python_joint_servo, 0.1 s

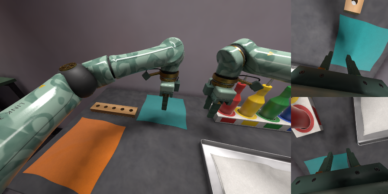R joints 124 35 -96 89 -114 117 107, 569 -180 962, -1 0 -100, -100 4 1, 43. L joints 116 6 -85 69 140 -123 15, 578 0 963, 0 0 -100, 100 -3 0, 42. Torso joints 184. Base. Camera 225 17 1234, 81 16 -57, 20 -98 0
right.servo_j([2.157, 0.605, -1.670, 1.552, -1.994, 2.035, 1.875])
right.gripper.move(0.043)
left.servo_j([2.033, 0.098, -1.480, 1.196, 2.445, -2.149, 0.257])
left.gripper.move(0.042)
torso.move(0.184)
base.move(0.000, 0.000, 0.000)

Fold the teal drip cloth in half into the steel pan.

right.servo_j([2.124, 0.477, -1.676, 1.380, -1.999, 2.009, 1.842])
left.servo_j([1.997, 0.121, -1.461, 1.105, 2.398, -2.168, 0.149])
